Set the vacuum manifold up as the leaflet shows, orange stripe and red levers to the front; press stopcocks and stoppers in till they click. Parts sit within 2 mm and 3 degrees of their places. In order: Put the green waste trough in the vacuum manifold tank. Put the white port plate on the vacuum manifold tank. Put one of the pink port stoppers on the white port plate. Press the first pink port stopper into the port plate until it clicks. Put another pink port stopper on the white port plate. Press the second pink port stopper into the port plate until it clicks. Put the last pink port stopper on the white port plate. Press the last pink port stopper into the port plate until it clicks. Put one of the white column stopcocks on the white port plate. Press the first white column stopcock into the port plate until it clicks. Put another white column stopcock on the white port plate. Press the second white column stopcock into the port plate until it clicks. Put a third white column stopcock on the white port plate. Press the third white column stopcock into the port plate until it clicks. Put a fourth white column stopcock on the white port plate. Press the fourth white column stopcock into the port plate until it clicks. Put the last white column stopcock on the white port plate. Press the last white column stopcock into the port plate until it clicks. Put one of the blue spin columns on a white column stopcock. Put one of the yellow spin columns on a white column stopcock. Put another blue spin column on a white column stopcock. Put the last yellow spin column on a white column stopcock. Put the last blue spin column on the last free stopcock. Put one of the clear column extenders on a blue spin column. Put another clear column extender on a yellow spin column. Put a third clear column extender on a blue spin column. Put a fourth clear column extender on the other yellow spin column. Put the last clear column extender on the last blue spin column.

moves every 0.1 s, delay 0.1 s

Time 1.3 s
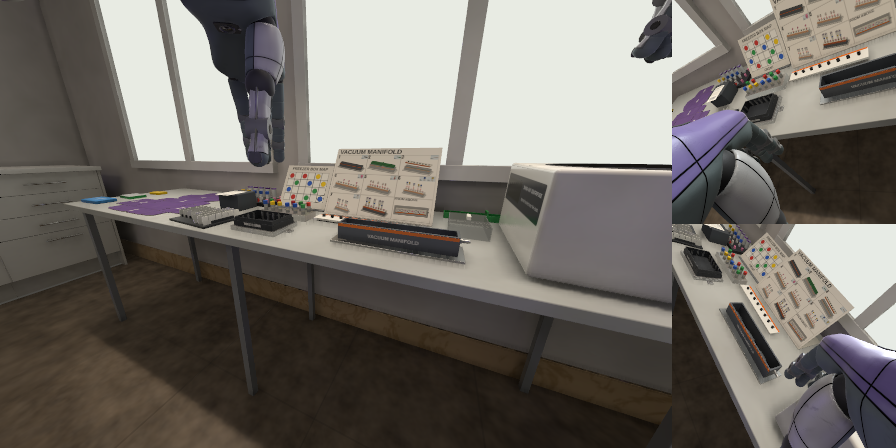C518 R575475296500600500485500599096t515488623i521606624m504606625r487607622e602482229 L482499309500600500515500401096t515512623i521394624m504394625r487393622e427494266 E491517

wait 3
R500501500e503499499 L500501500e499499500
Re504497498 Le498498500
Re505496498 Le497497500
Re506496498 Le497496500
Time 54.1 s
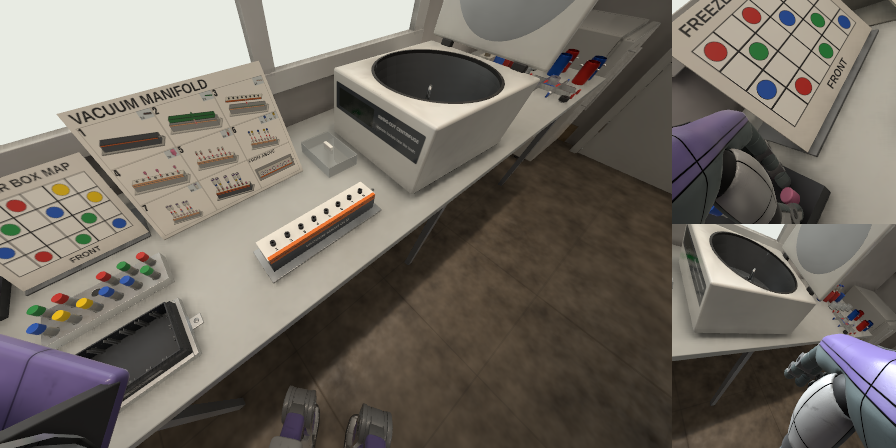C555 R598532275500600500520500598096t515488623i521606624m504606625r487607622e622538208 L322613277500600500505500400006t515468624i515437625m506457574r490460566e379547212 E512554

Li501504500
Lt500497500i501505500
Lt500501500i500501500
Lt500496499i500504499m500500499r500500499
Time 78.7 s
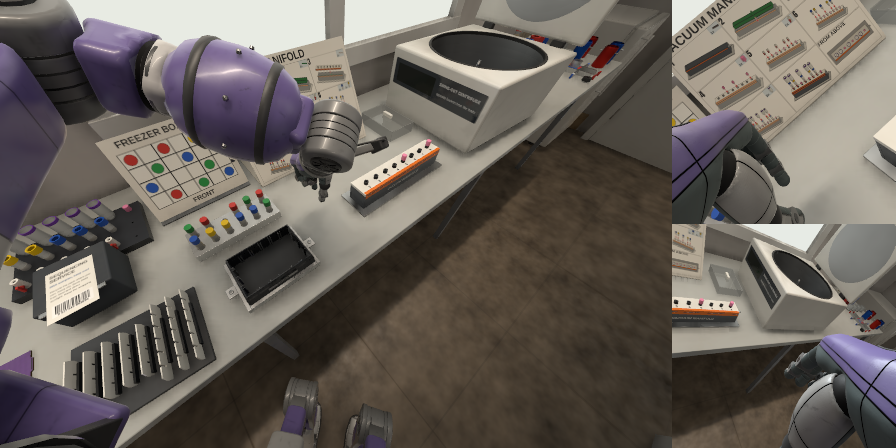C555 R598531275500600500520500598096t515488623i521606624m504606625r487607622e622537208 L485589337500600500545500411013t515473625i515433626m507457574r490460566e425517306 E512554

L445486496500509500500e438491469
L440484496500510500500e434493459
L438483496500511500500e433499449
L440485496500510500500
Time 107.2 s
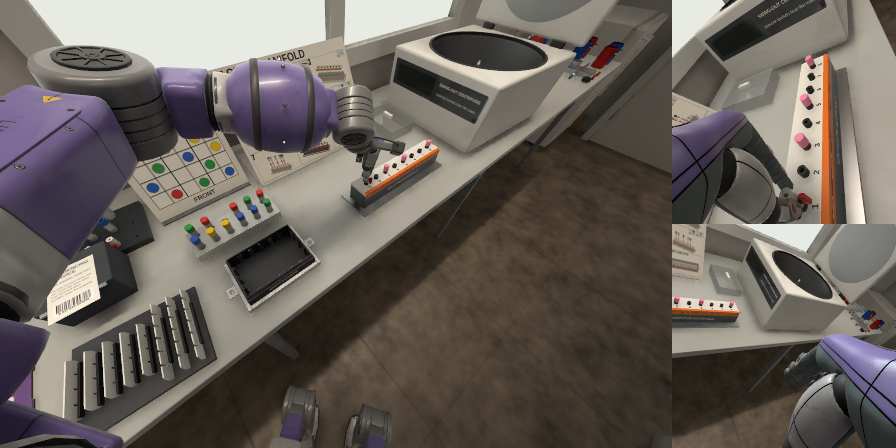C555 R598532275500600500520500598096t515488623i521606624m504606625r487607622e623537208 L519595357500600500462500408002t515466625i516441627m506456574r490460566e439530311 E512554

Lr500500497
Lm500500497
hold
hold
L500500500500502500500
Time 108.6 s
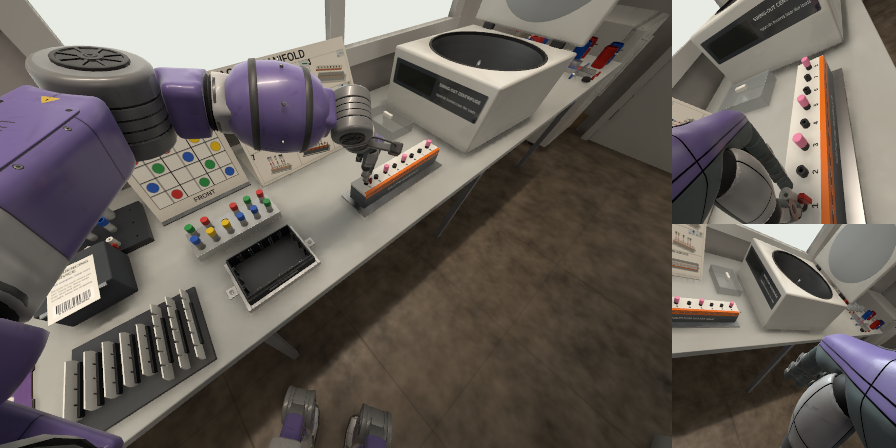C555 R598532275500600500520500598096t515488623i521606624m504606625r487607622e623537208 L519595357500600500459500409003t515467625i516441626m506456571r490460563e438530311 E512554

Lt500502500i500498500
Lt500503500i500497500
Lt500505500i499494500m500500501
Lt500505500i499494500m500500502r500500502
Li499496499
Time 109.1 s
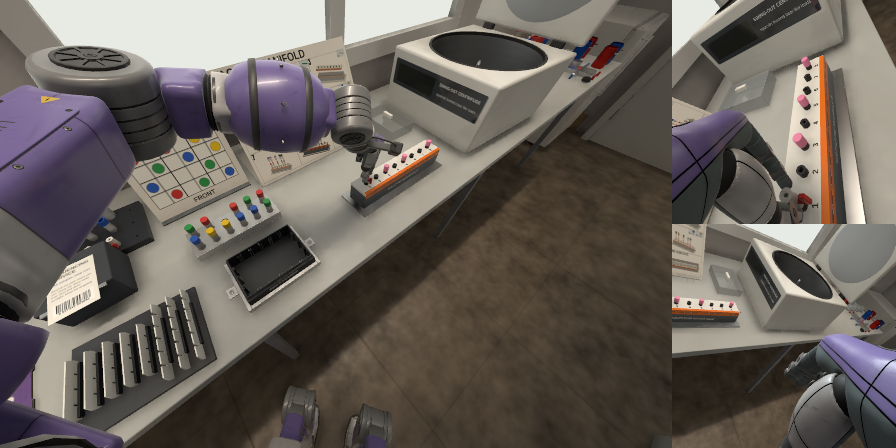C555 R598532275500600500520500598096t515488623i521606624m504606625r487607622e623537208 L519595357500600500459500409010t515471625i516436626m506456571r490460563e438530310 E512554

Lm500500502r500500502
Lt500500499m500500502
Lr500500501
L500499500
L500491501
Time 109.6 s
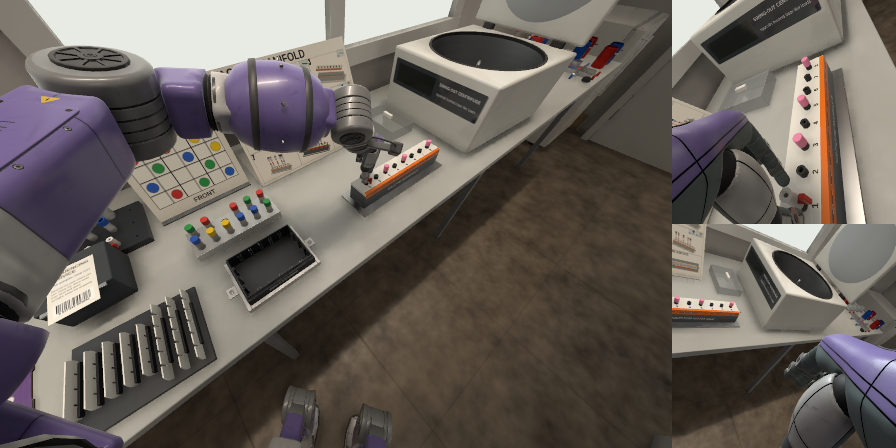C555 R598532275500600500520500598096t515488623i521606624m504606625r487607622e623537208 L519595357500600500459500409013t515473624i515434625m506456574r490460566e438530310 E512554

L501484502
L504487508
L506496514
L505500511
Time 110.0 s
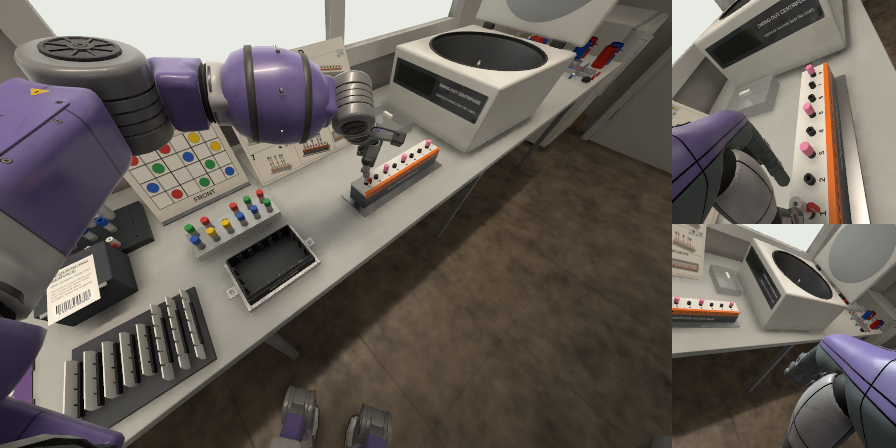C555 R598531275500600500520500598096t515488623i521606624m504606625r487607622e623537208 L520591359500600500459500409013t515473624i515434625m506456574r490460566e440529311 E512554

L502500504
hold
hold
L500504500
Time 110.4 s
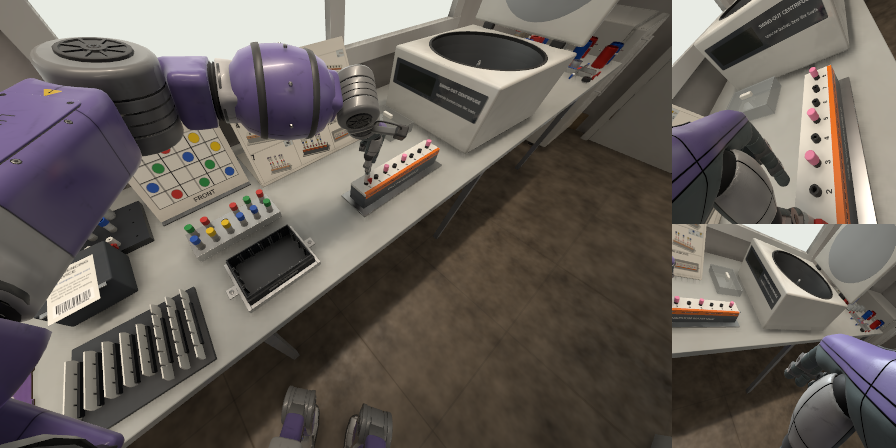C555 R598532275500600500520500598096t515488623i521606624m504606625r487607622e623537208 L521590361500600500459500409013t515473624i515434625m506456574r490460566e441529311 E512554

L500507500e500500500
L500509500
L499510500
L499513500t500499501
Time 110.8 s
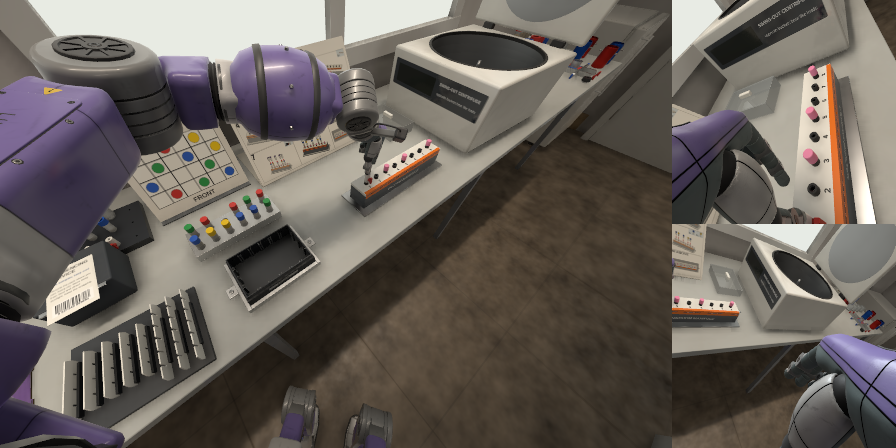C555 R598531275500600500520500598096t515488623i521606624m504606625r487607622e623537208 L521592361500600500459500409014t515474624i515434625m506456574r490460566e441529311 E512554

L499515500
L499516501
L498514500
L498508500
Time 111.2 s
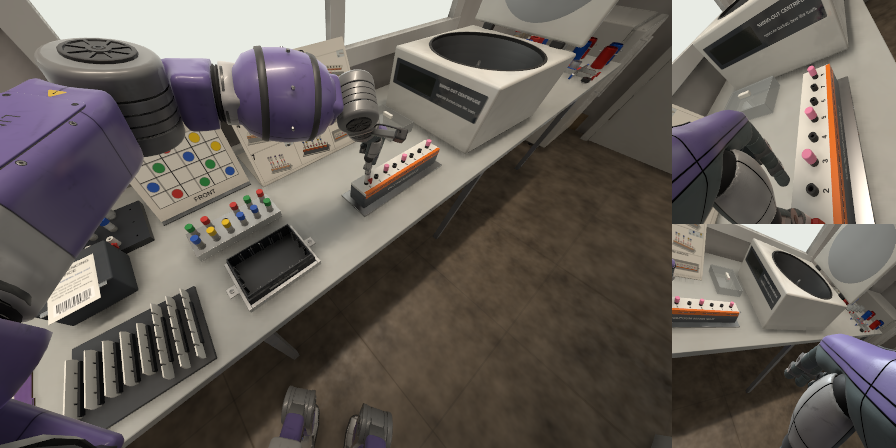C555 R598531275500600500520500598096t515488623i521606624m504606625r487607622e623537209 L521592362501600500459500409014t514474624i515434625m506456574r490460566e442529312 E512554

L498500500t502499500
L499493501
L500487501t501500500
L500489500
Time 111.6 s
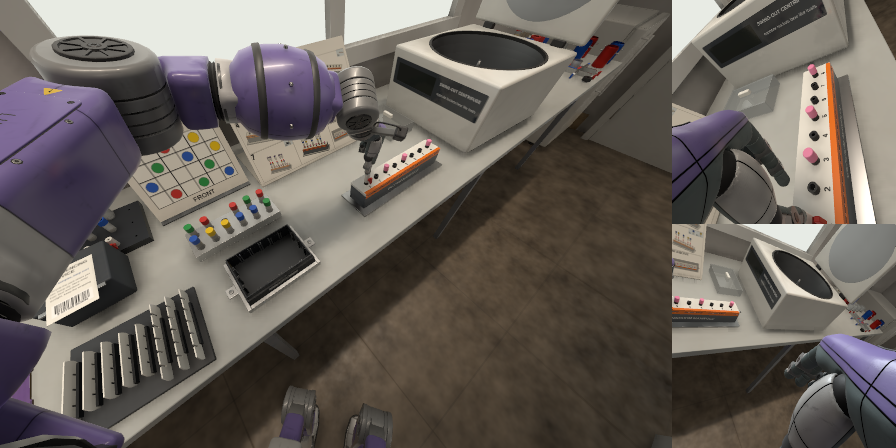C555 R598531275500600500520500598096t515488623i521606624m504606625r487607622e623537208 L520590361500600499459499409012t516472624i515434625m506456574r490460566e441528311 E512554

Lt499501500
L500499500
hold
hold
hold
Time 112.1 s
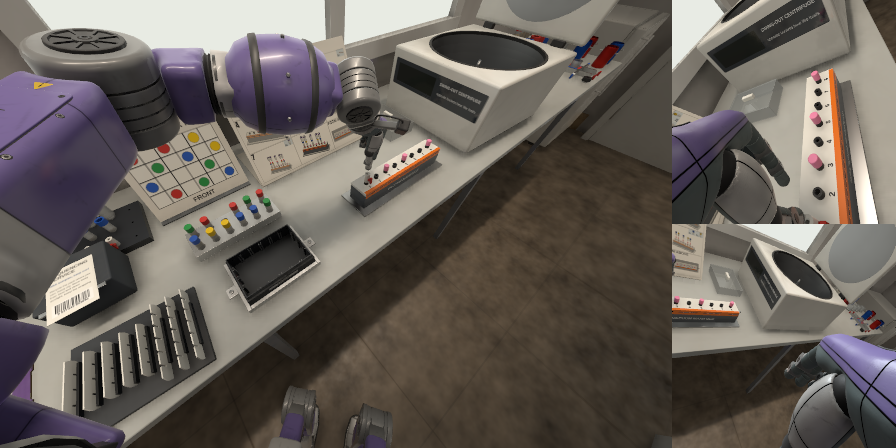C555 R598531275500600500520500598096t515488623i521606624m504606625r487607622e623537208 L521588361500600500459500409013t515473624i515434625m506456574r490460566e441527311 E512554

L493500498
L483501494e482496497
L468501489e468495494
L456502485e456496489
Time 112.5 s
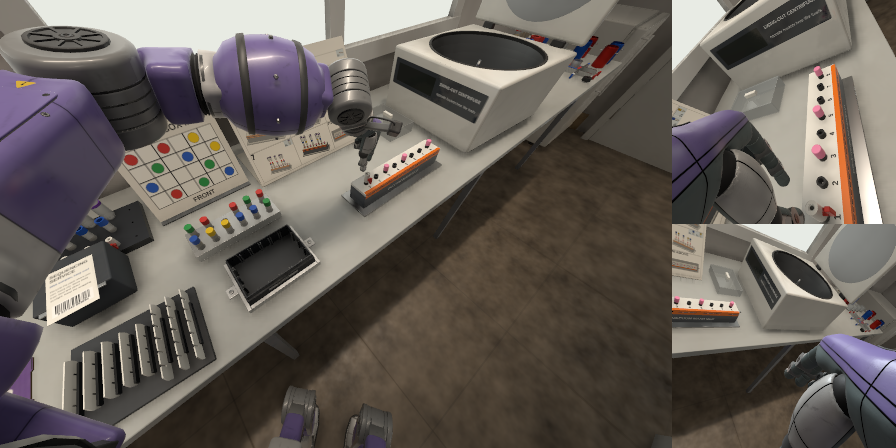C555 R598531275500600500520500598096t515488623i521606624m504606625r487607622e622537208 L514588359500600500459500409013t515473624i515434625m506456574r490460566e433526310 E512554

L446503481500501500500
L439502479
L437503477
L436502477e445499465
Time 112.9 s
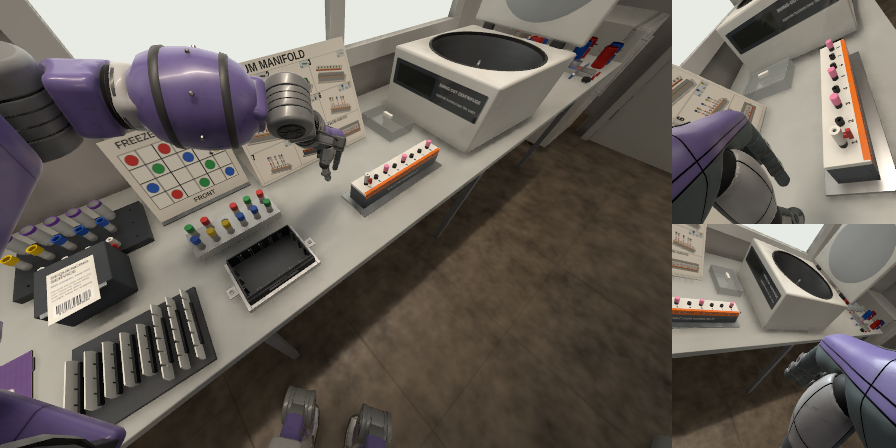C555 R598532275500600500520500598096t515488623i521606624m504606625r487607622e623537208 L489589350500600501458501409013t515473624i515434625m506456574r490460566e409527300 E512554

L438502478499501501500e449497461
L437502478e450500454
L438502478499501500500e454501449
L437502478e460502445
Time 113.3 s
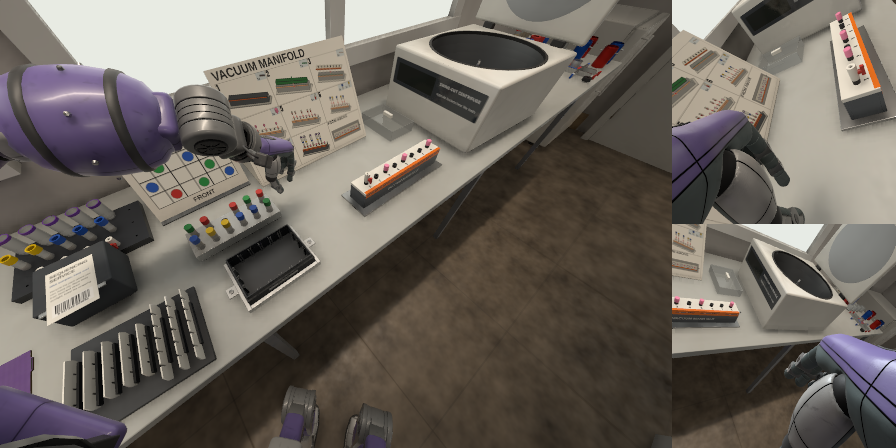C555 R598531275500600500520500598096t515488623i521606624m504606625r487607622e623537208 L463590340500600501457501410013t515473624i515434625m506456574r490460566e388526280 E512554

L438503478e465504442
L438502478
L437503478
L438502479500501500500
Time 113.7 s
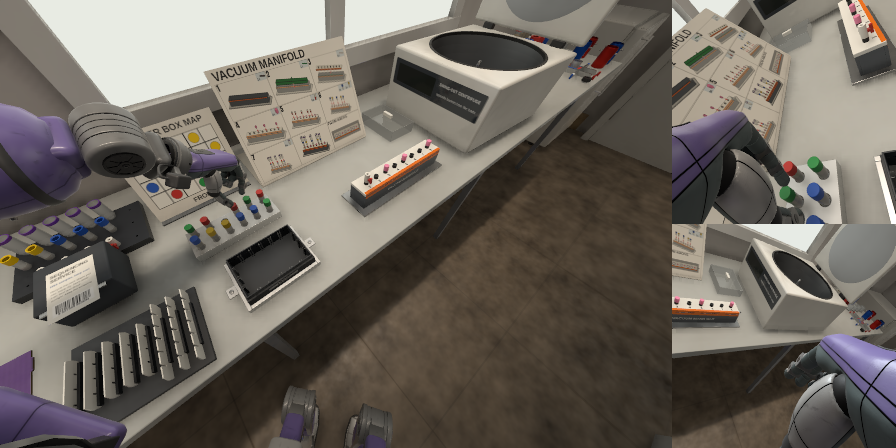C555 R598531275500600500520500598096t515488623i521606624m504606625r487607622e623537208 L436591331500600500457500410013t515473624i515434625m506456574r490460566e376528255 E512554

L438502479e490503444
L436502478499501501500e495504447
L437502478e498505453
L438502478e500504459
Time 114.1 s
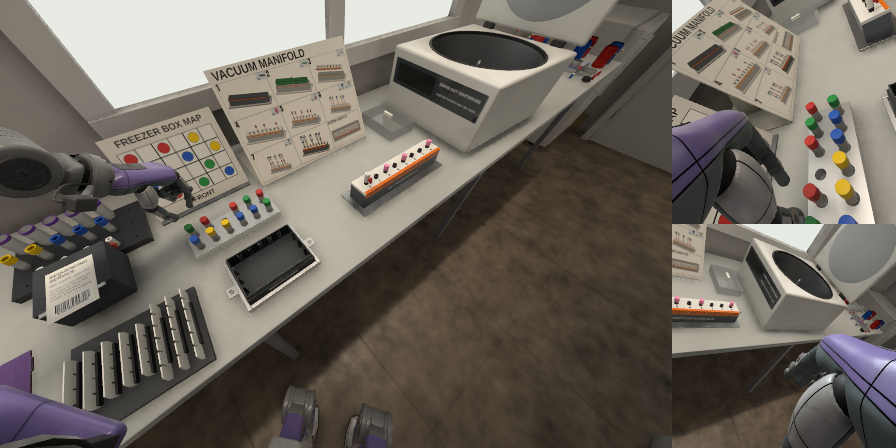C555 R598531275500600500520500598096t515488623i521606624m504606625r487607622e623537208 L410591321500600500456500410013t515473624i515434625m506456574r490460566e373529232 E512554

L438503478500501500500e502505464
L437503478e503505470
L436503478e504507477
L436502478500501501500e504510483
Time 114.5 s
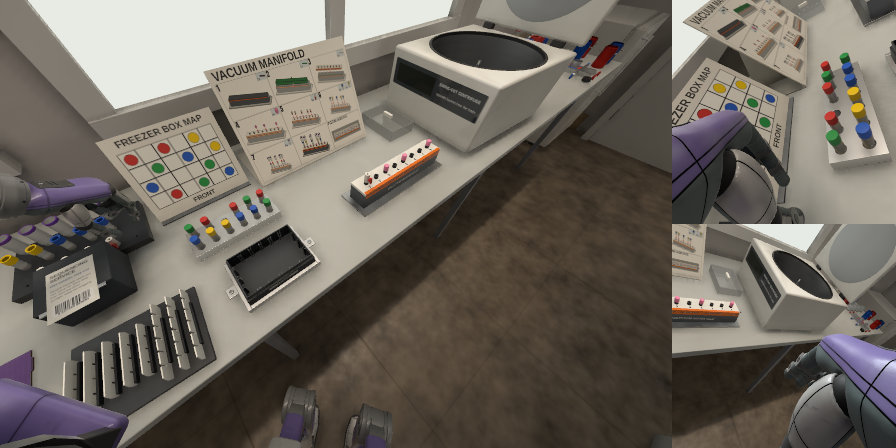C555 R598531275500600500520500598096t515488623i521606624m504606625r487607622e623537208 L384592312501600500456501410013t515473624i515434625m506456574r490460566e374531219 E512554

L438502478
L439502479
L438503478499501501500
L440504479
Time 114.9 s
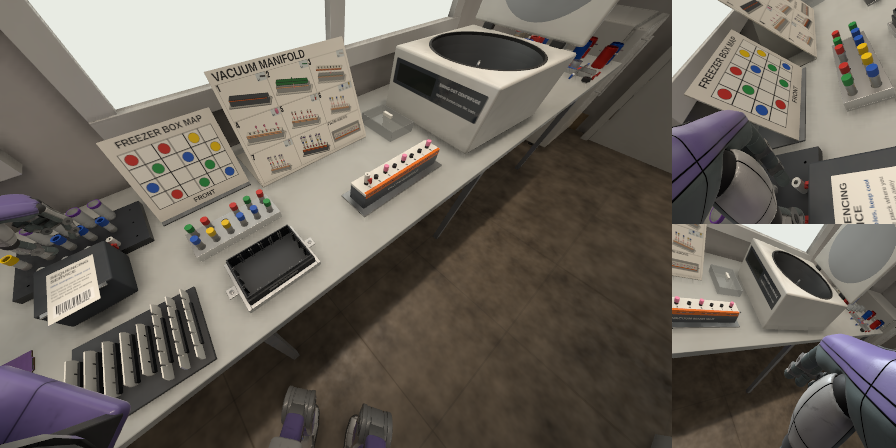C555 R598532275500600500520500598096t515488623i521606624m504606625r487607622e623537208 L357593302500600500455500411013t515473624i515434625m506456574r490460566e375535217 E512554

L453508484
L467511489
L483508495
hold
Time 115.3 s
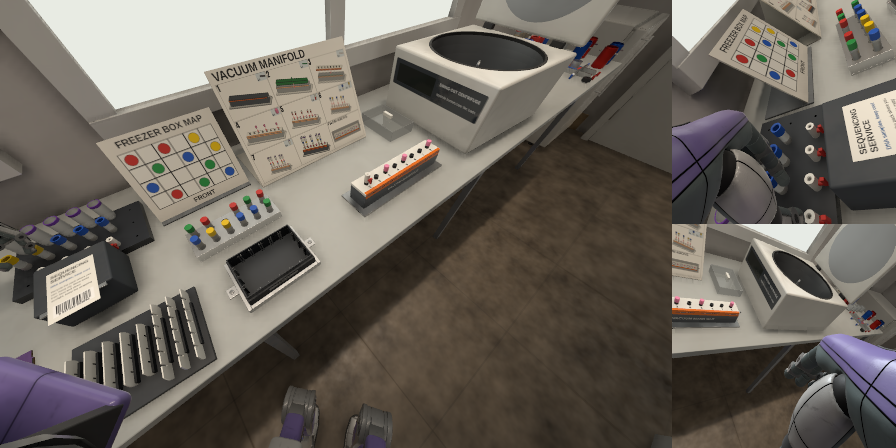C555 R598532275500600500520500598096t515488623i521606624m504606625r487607622e623537208 L343597297500600500454500411013t515473624i515434625m506456574r490460566e374536222 E512554

hold
L500500500500500500500
hold
hold
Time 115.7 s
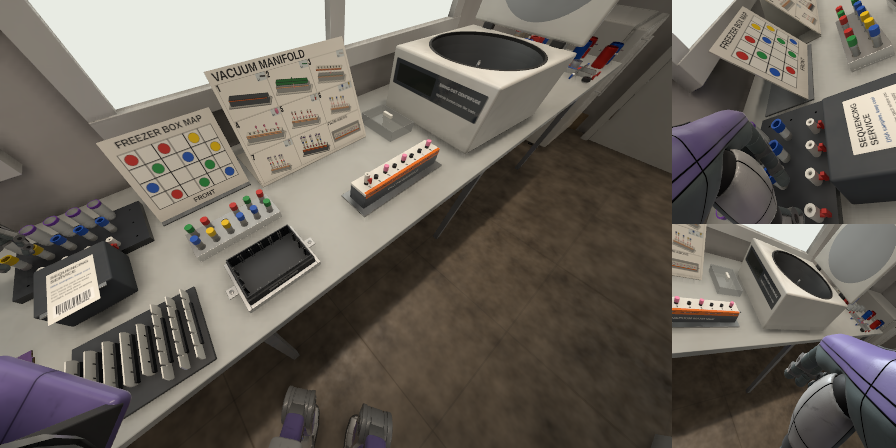C555 R598532275500600500520500598096t515488623i521606624m504606625r487607622e623537208 L343597297500600500454500411013t515473624i515434625m506456574r490460566e374536222 E512554

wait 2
L501509499
L501517499
L500522499
L500521500
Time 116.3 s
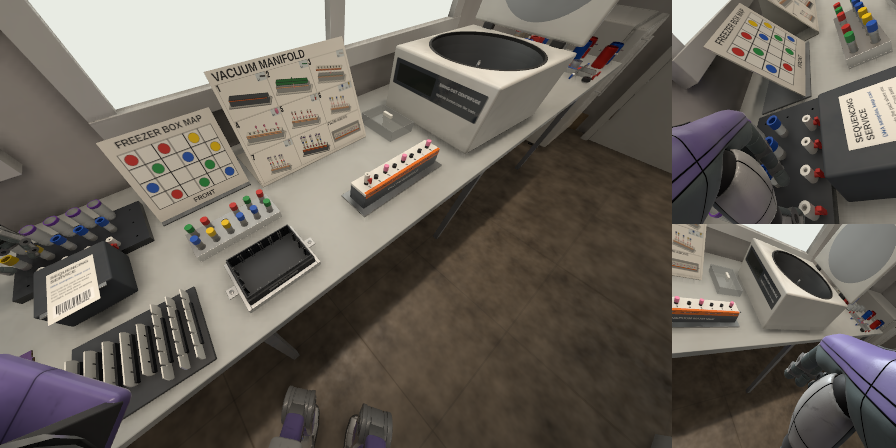C555 R598532275500600500520500598096t515488623i521606624m504606625r487607622e623537208 L343601297500600500454500411013t515473624i515434625m506456574r490460566e374538223 E512554

L501519500
L501515500
L500509500
hold
